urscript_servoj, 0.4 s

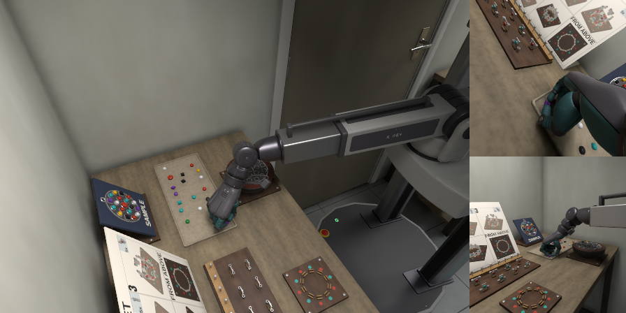R joints 7 84 144 29 -58 -52, 747 7 4, 0 0 -100, 81 58 0, 0, tips 18 35 104, 19 60 104, 7 36 87, -9 31 78, -18 32 70. Torso joints 592. Base. Camera 882 548 828, -21 -69 -69, -96 29 0
servoj([0.1148, 1.4626, 0.144, 0.4978, -1.0152, -0.9041])
rq_move(255)
set_thumb([0.018, 0.035, 0.104])
set_index([0.019, 0.060, 0.104])
set_middle([0.007, 0.036, 0.087])
set_ring([-0.009, 0.031, 0.078])
set_little([-0.018, 0.032, 0.070])
set_torso([0.592])
set_base([0.000, 0.000, 0.0000])

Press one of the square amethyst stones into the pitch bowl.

servoj([0.1139, 1.4586, 0.144, 0.4987, -1.0101, -0.9061])
set_thumb([0.018, 0.035, 0.103])
set_index([0.019, 0.056, 0.103])
set_middle([0.006, 0.036, 0.086])
set_ring([-0.008, 0.031, 0.077])
